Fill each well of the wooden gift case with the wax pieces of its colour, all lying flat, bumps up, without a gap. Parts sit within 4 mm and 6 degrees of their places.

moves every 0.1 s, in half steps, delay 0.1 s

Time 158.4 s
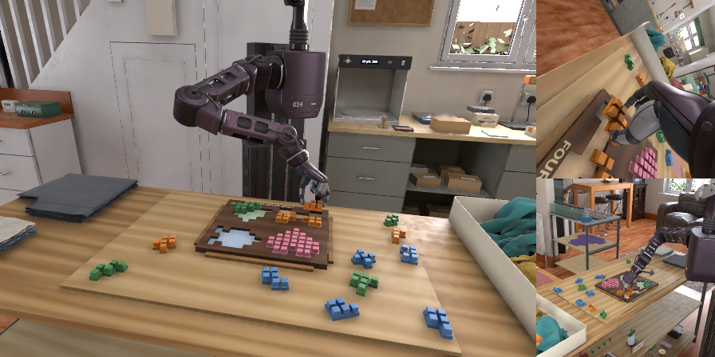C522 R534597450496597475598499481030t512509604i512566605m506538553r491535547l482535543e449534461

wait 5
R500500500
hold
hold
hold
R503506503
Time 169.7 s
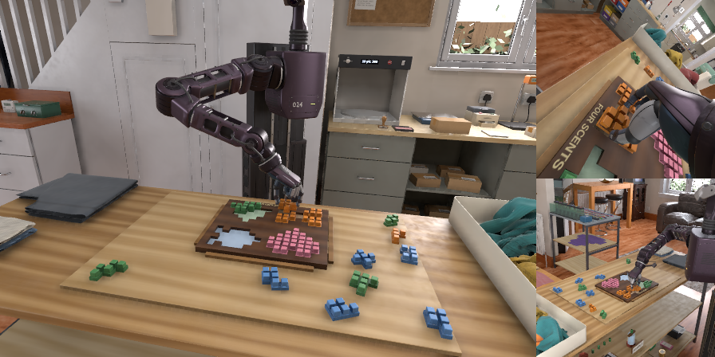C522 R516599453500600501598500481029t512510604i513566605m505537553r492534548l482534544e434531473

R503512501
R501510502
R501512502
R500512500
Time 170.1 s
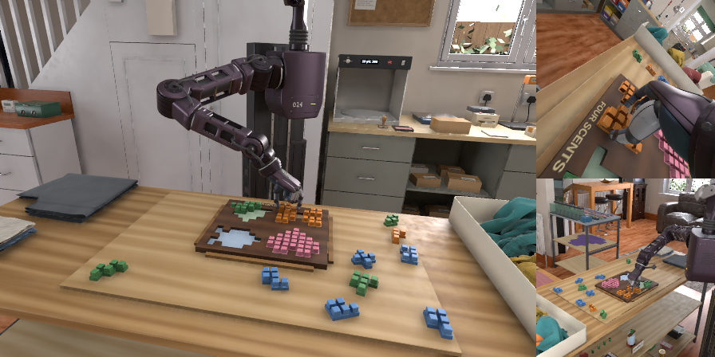C522 R516602453501600501598500481029t512510604i513566605m505537553r492534548l482534544e435532473

R501510502
R501506502
Rt500513498r500501499l500501499
hold
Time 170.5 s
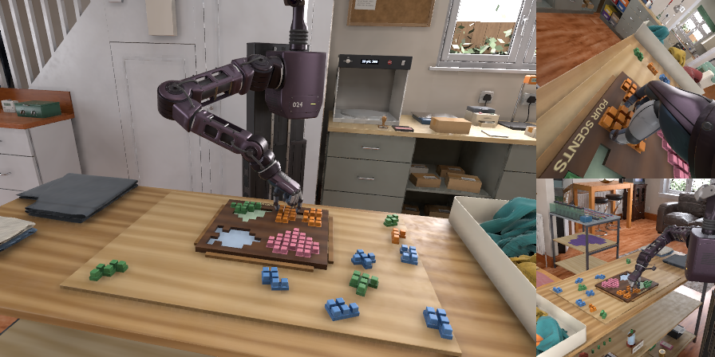C522 R516604453501600501598500481029t512510604i513567605m505537553r492535548l482534544e435532473

hold
Rt500506500i501493500
R501498502t500500501i500499500r500499501l500499501
Rt500498500i500502500
Rt500496500i500504500
R502492499t500493500i500506500m500500502r500500501l500500501
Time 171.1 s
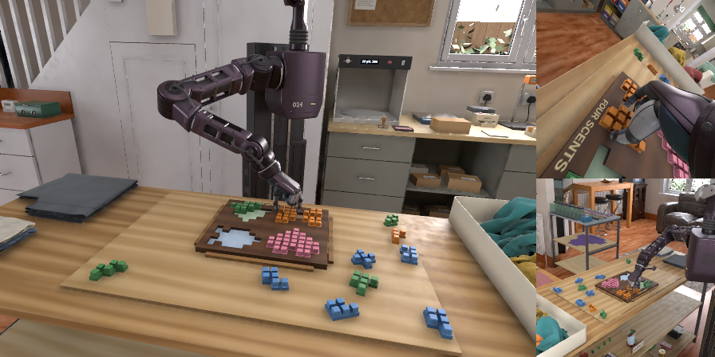C522 R516604453501600501598500481032t512509605i512569605m505537553r492534548l482534544e435532473

R503482501t501495500i500506500m500500505r500500502l501499503
R503468501i500503500r500500504
R504460500t501500500m500500505l501498503
R522466495m500500505l500500504
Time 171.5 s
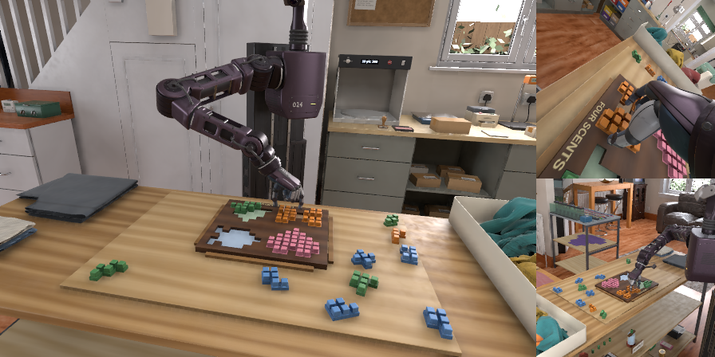C522 R516600453501600501598500481040t512504605i512575605m505537558r492534551l482533546e435531473

R545478488500502500500r500500502l500500503
R573486479500504500500
R592486472500504500500r500500502
R609484467500506500500
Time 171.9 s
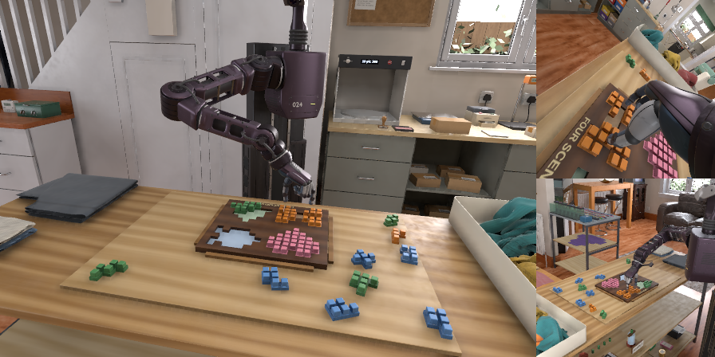C522 R525596450501600501598500480039t513504605i512575605m505537562r492534553l482532549e439532469

R618484466498506501500r500500502
R621486464498508501500
R623490463498508501500
R621498464498508501500e614512461
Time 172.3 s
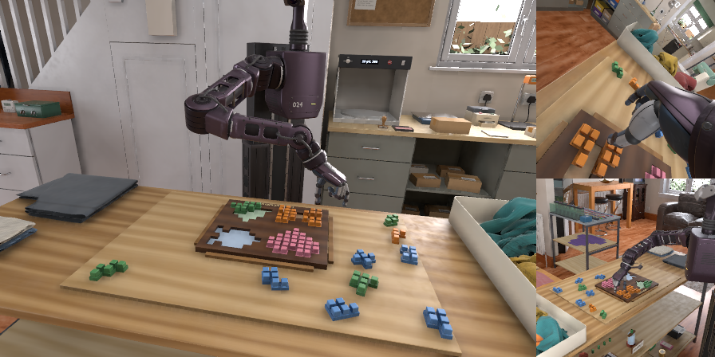C522 R548593443500600501597500476039t513504605i512575605m505537562r492534555l482533550e457539458

R619504465497506499500e617512470
R619512465497506499500
R618518466497506499500
R604522469498506501500
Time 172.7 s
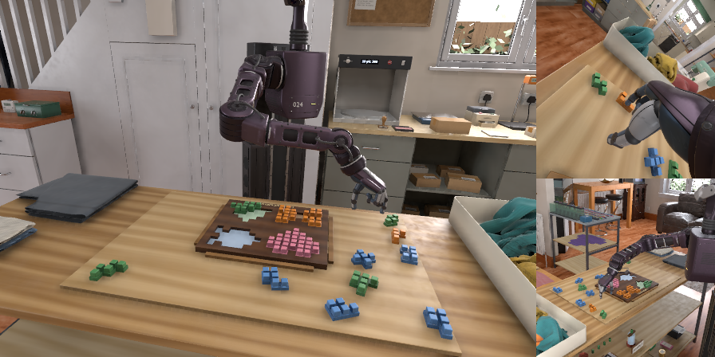C522 R571594435500600501596500471039t513504605i512575605m505537562r492534555l482533550e480542452

R589524475498506501500
R563522481
R544520487497502499500
R523514493
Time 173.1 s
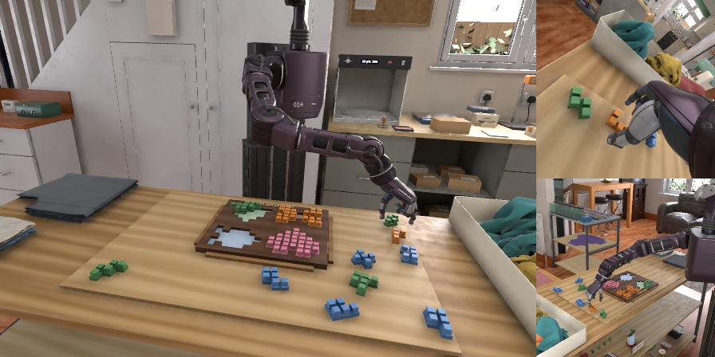C522 R587598431499600501595501468039t513504605i512575605m505537562r492534555l482533550e500544453

R511510500
hold
R499502503
hold
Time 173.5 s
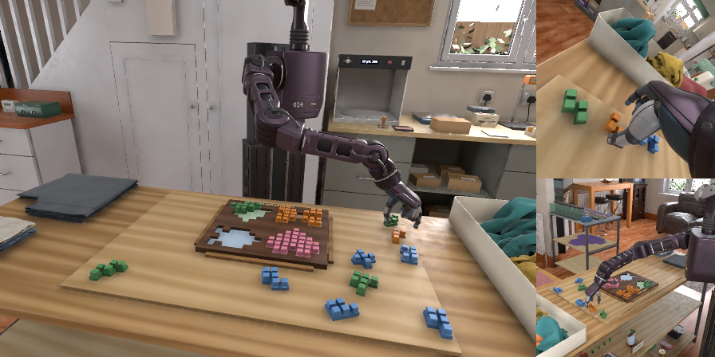C522 R589600430500600500595500468039t513504605i512575605m505537562r492534555l482533550e503545454

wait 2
R500508500t500511500i500488500
R500518500
R500522500t500510500i500489500
R501520502t500509500i500492500
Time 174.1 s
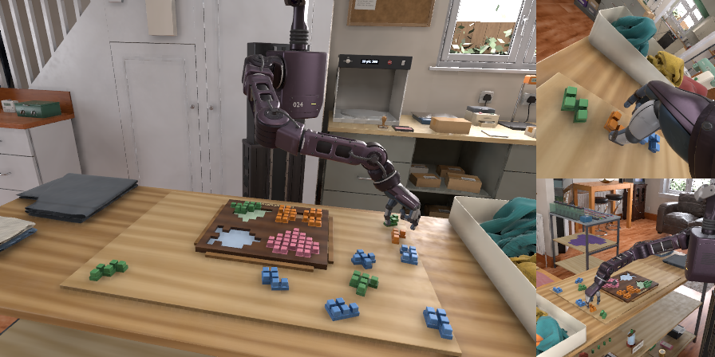C522 R588602429500600500595500468028t513511605i512566606m505537562r492534555l482533550e503546454

R499516503t500508500
R499510503t500508500i500494500
R501504502t500502499i501494499
R501502502500502500500t500505498i501489497m500500498r500500498l500501499
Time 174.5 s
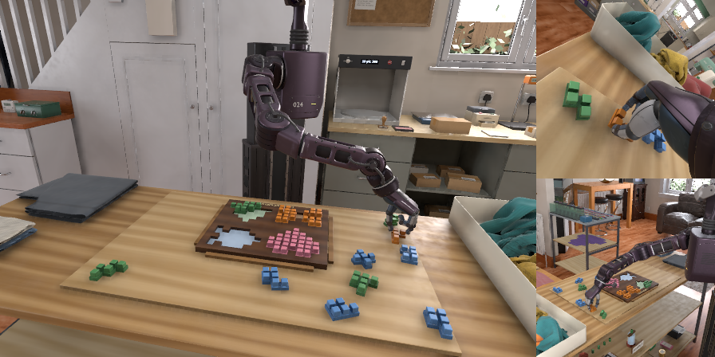C522 R588605429500600500595500468017t513519605i512560606m505537562r492534555l482533550e504548455

Rt501509497i502486496m500500497l501500498
Rt501510498r500500497
Rt501512497m500500497l501500498
R501496502t501512498r500500498l500500498
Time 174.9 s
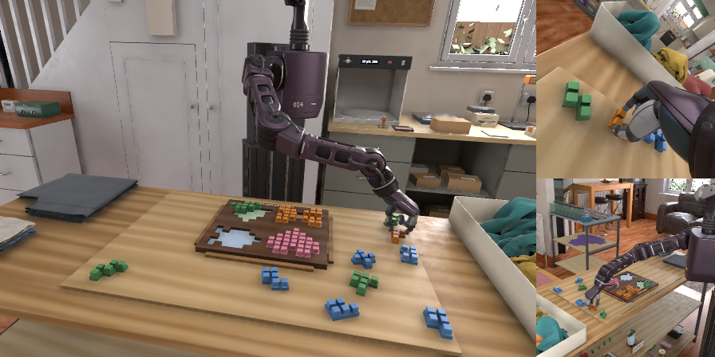C522 R588606429500600500595500467016t513518604i513557605m505537559r492534553l483533548e504548455

R501488502m500500497r499500498l500500498
R501474502r499500498l500500498
R501456502
R490454506500490500500m500500498r500500498l500500498
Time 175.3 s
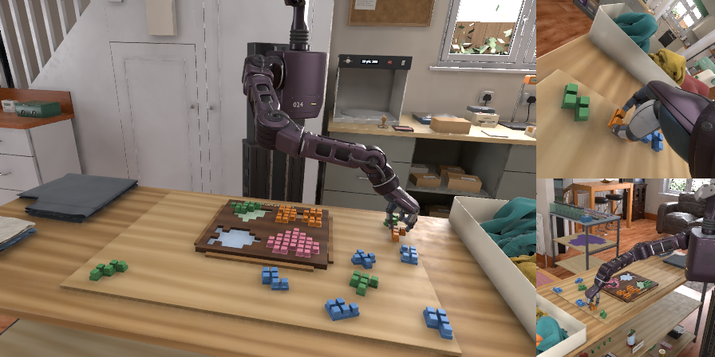C522 R588603429500600500595500467016t513518604i513557605m506537556r491534551l482533546e503547455

R471462514500474500500
R441472519500454500500e438478486
R416472527500436500500m500501498r500501498l500501499e421478486
R395470534500420500500e411480493
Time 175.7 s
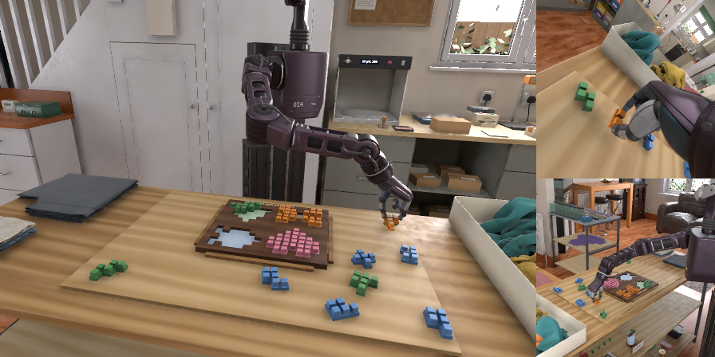C522 R581596432500600500599500487016t513519604i513557605m506537554r492534549l482533544e497543452

R384470538500408500500
R378472540500404500500
R376480541502402499500
R377492543503402501500e447478502
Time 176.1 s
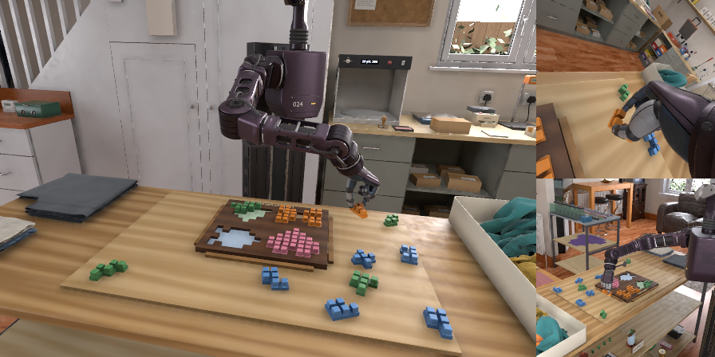C522 R558590438500600499589500545016t513519604i513557605m506538553r492535548l482534543e480540452

R375504542501400502500e454460497
R384514538501408502500e464452495
R397522533501420502500e474454495
R421524528503436501500e487460494
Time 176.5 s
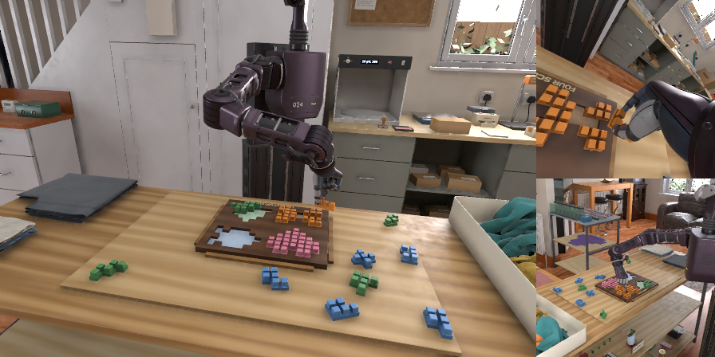C522 R536592445501600499546500589016t513519604i513557605m506538553r492535548l482534543e470534452

R442522521501454502500e492474497
R462522513501470502500e497488499
R481524507e504496499
R495522504e509496496
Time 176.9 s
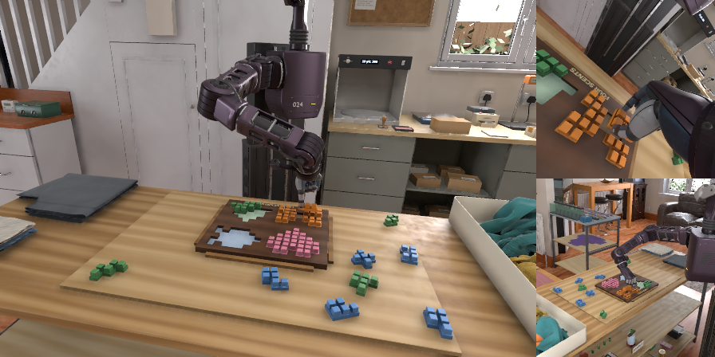C522 R525596449501600500520500598016t513519604i513557605m506538553r492535548l482534543e468529451

R503514501e509496496
Re504496499
hold
hold
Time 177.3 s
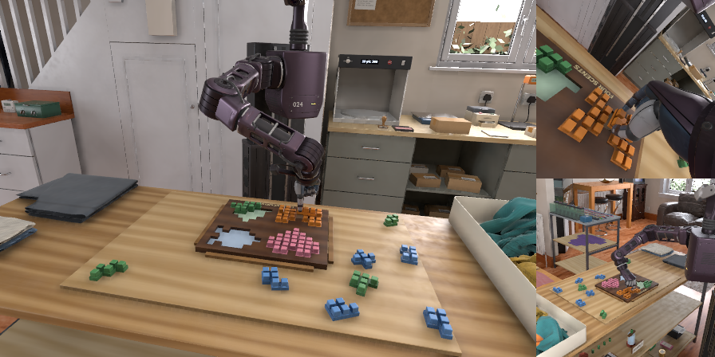C522 R525599449500600500519500598016t513519604i513557605m506538553r492535548l482534543e470528451

R502506506
R502512506e504496499
R502516506499500498500e504496499
R501514504e504496499
R501512502e504498499
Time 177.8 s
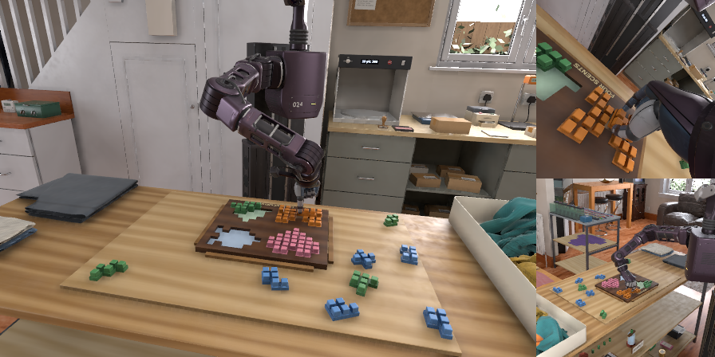C522 R525601449501600500519500598016t513519604i513557605m506538553r492535548l482534543e470527450

R501510502
R501510502
R501512502
R501510502
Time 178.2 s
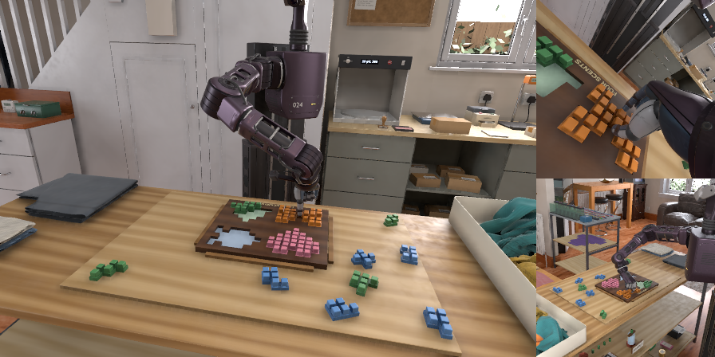C522 R525603449501600500519500598016t513519604i513557605m506538553r492535548l482534543e471528450

hold
R501502502
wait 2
Rt501506499i501494499r500501500
R501500502t500499500i500499500r500500499
R501498502t500498500i500502500r500499500
Rt500496500i500504500r500499500
R501490502t500490500i500511500m500499502r500500502l500500501
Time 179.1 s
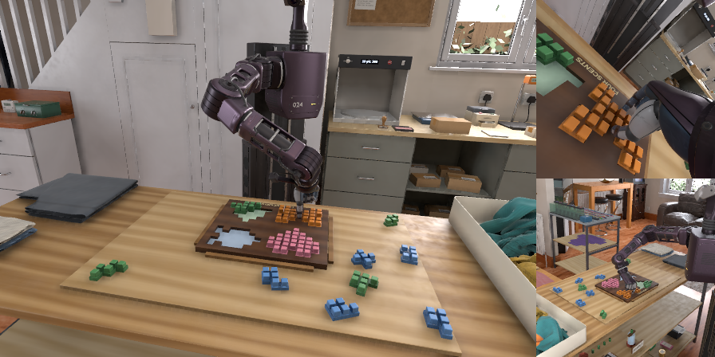C522 R525604449501600500519500598019t513517604i513559605m506538553r492534547l482534543e471528450

R501482502t500486500i500516500m500499505r500499503
R503468501t500490500i500512500r500500506l500499504
R498462501500504500500m500500505e489472500
R482468492500518500500m500500505r500500503e470468506
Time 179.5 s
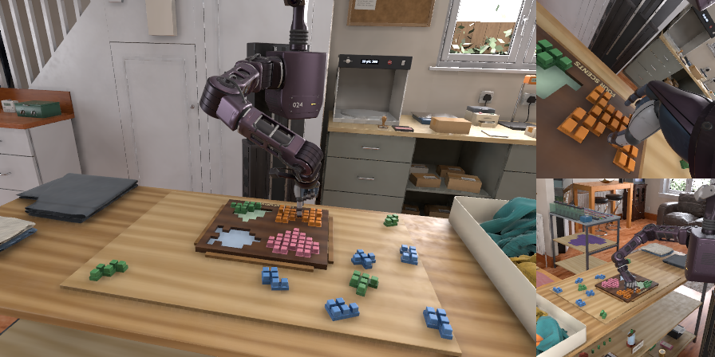C522 R525600449501600500519500598038t513505605i513574605m506537557r492533552l482533546e471527450

R459482478499536498500r500500502e444476516
R431490463499558496500r500500502l501500501
R409488450496574495500
R393486442495588493500l500500501
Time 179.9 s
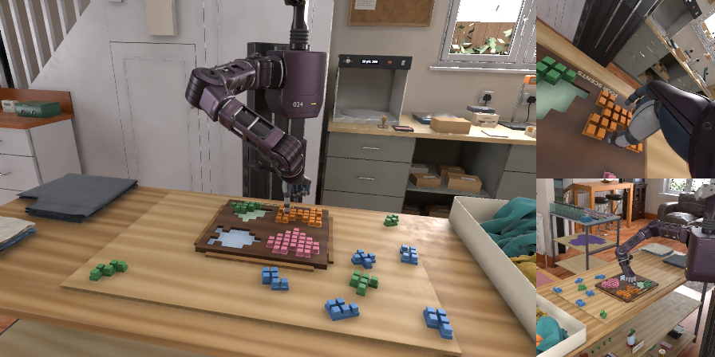C522 R516596444503600499546500589039t513504604i513574605m506537562r492534555l482533548e461522453

R387486438493596494500l500500502
R383486435494600496500
R386486436492600497500m500500501
R383490435493600499500
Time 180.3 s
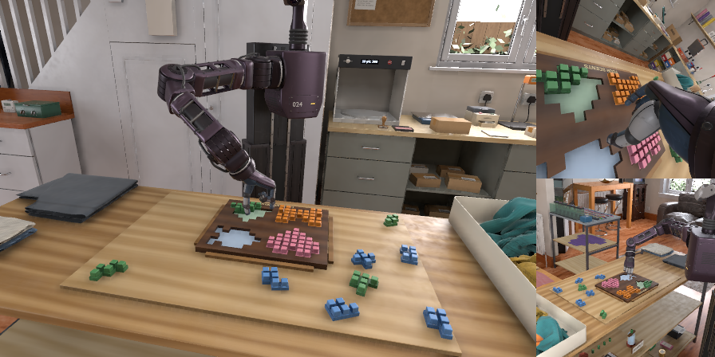C522 R494594431504600493590500544039t513504604i513574605m506537562r492534555l482533550e439521467

R382492433491602499500
R383494435492600501500
R384496432490600502500
R386500432491600504500
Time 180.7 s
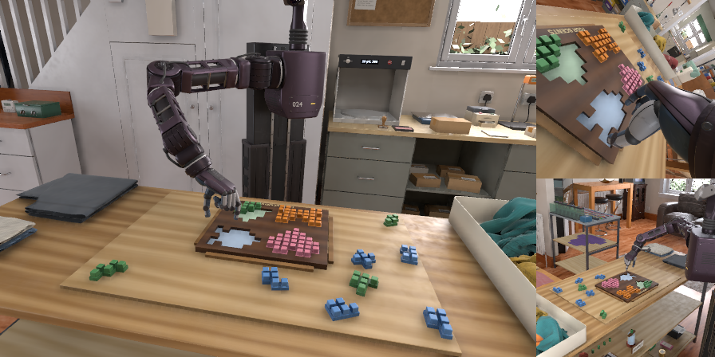C522 R471592418497599487597500478039t513504604i513574605m506537563r492534555l482533550e427519480

R389504433491600506500
R389508433492600507500
R388512431494598507500
R387516429495600509500e523506461
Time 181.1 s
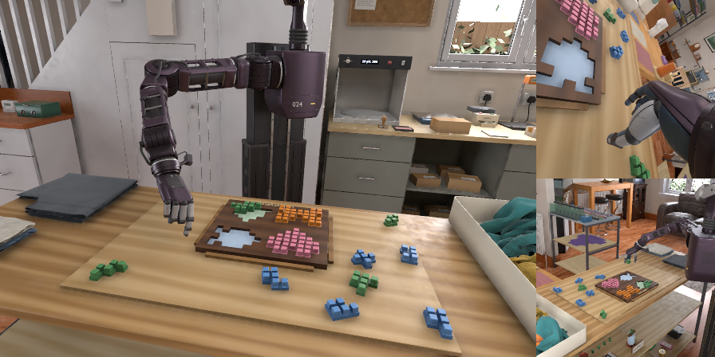C522 R448593405485598489562500422039t513504604i513574605m506537563r492534555l482533550e424519484

R390520430496598510500e539508441
R402518434496588510500
R417516445497574510500
R440514459499556507500
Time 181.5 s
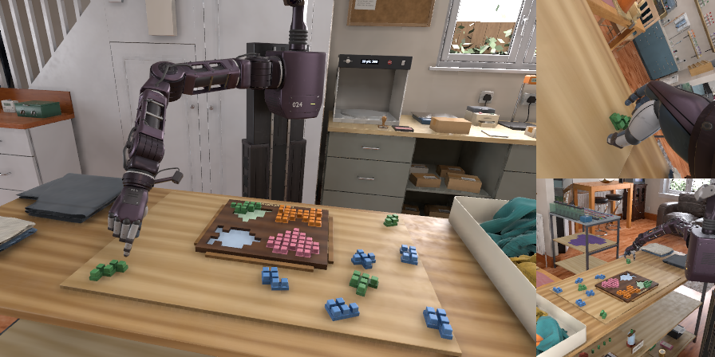C522 R427597392477597499506500400039t513504604i513574605m506537563r492534555l482533550e430520476

R460514471500538506500
R481512484501520504500
R494508496
hold
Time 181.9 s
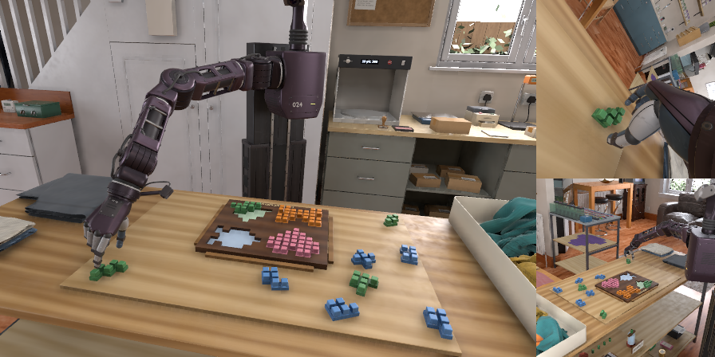C522 R419600387475597505482500402039t513504604i513574605m506537563r492534555l482533550e439524467

R503500503499500503500
hold
hold
hold
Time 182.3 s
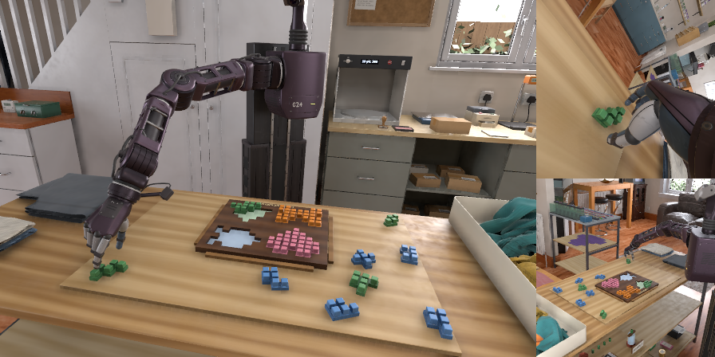C522 R419600387474597504482500402039t513504604i513574605m506537563r492534555l482533550e439525467

hold
hold
hold
R503498503
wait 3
R505506502t500511500i500488500
R506516500
R506522500t500511500i500488500
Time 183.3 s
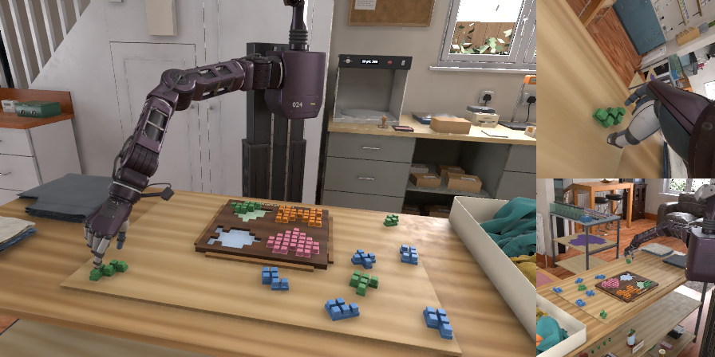C522 R419601387474597504482500402036t513505605i513572605m506537563r492534555l482533550e439525467

R504520500t500510500i500492500
R504514500t499508500
R503508501t499504500i500495500
Rt500501499i500495499m500500499
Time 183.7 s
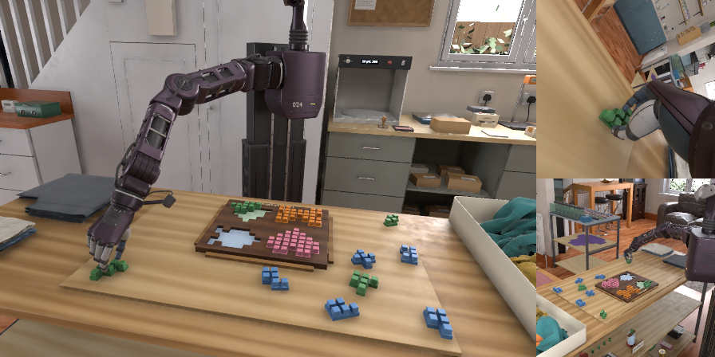C522 R420605387474597505482500402017t513518605i513559606m506537563r492534555l482533550e442528465

Rt501506498i501491498m500500497r500500498l500500498
Rt502510498i502488497l501500498
R501500504m500500497r500500497
Rt501512498i501488497m500500497l501500498
R503496503i501488497r500500498
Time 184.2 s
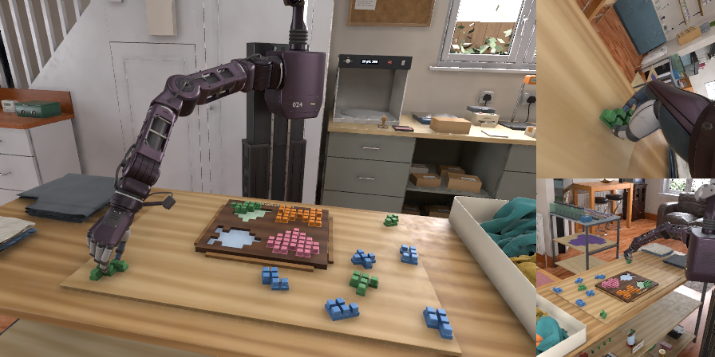C522 R420605387474597504482500402016t513518604i513557605m506537560r492534553l483533548e442528465

R503488503m500500497r500500498l500500498
R501474504r500500498l500500498
R501456504
R501446504m500500498r500500498l500500498
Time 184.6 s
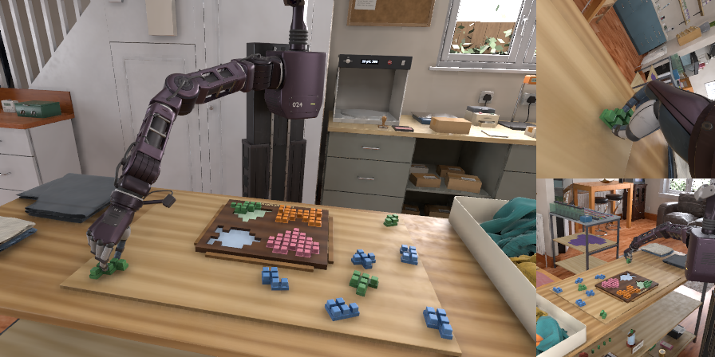C522 R420603387474597504482500402016t513519604i512557605m506537556r492534551l483533546e441527466

R503444503
R501452504
R501460504m500501498r500501498l500501499
R503470503
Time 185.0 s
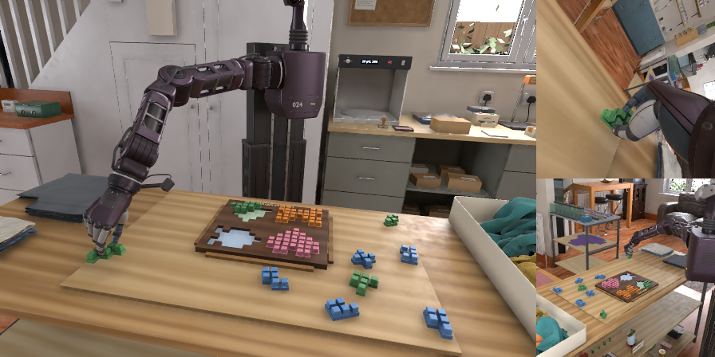C522 R420594387474596504482500402016t513519604i512557605m506537554r492533549l482533544e437522469

hold
hold
Rr499501499l500501500
R501498502
hold
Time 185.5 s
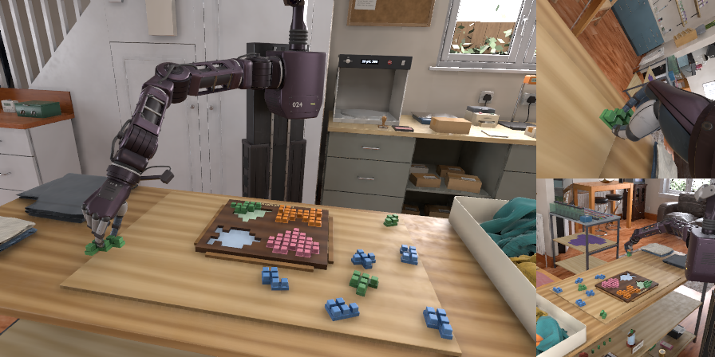C522 R420590387474597504482500402016t513519604i512557605m506538553r492535547l482534543e436520470

hold
B500501500
B503505500
B509513500
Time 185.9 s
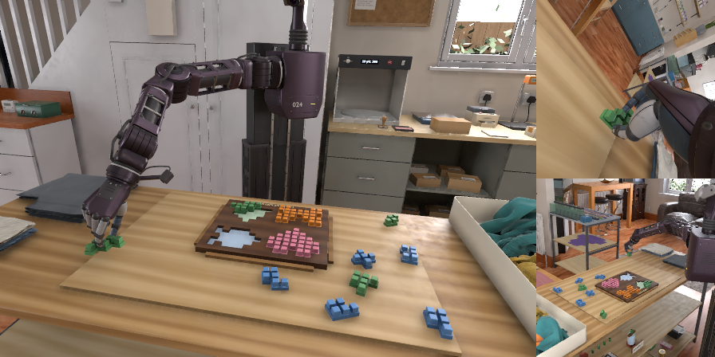C522 R420590387474597504482500402016t513519604i512557605m506538553r491535547l482535543e436520470

R507498501500500500500 B517524500
B523534501
B529542501
B533548501
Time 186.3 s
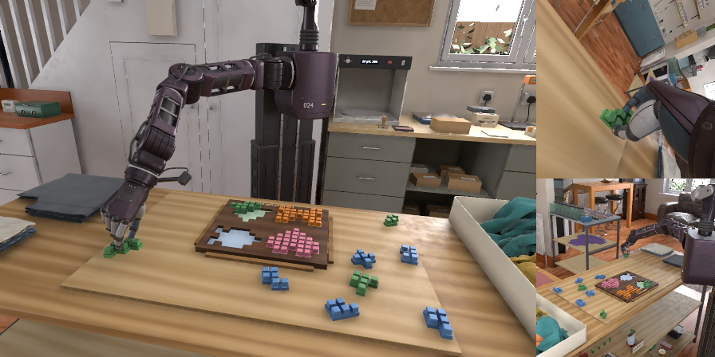C522 R433590385475597504482500402016t513519604i512557605m506538553r491535547l482535543e446520468

R503498501 B536553500
B538556500
B538556501
B538556501
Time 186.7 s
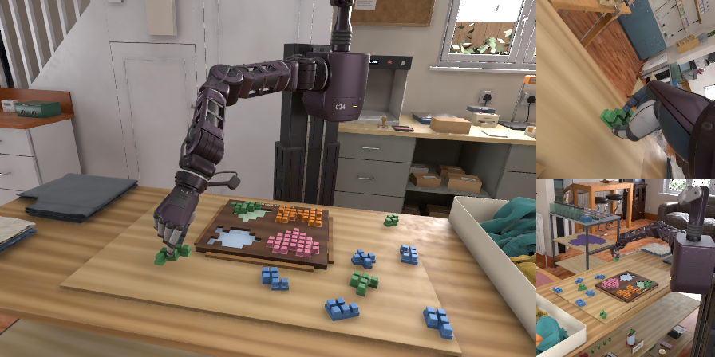C522 R460590380474597504482500402016t513519604i512557605m506538553r491535547l482535543e471520463

B535552501
B532547500
B528541501
B522532500
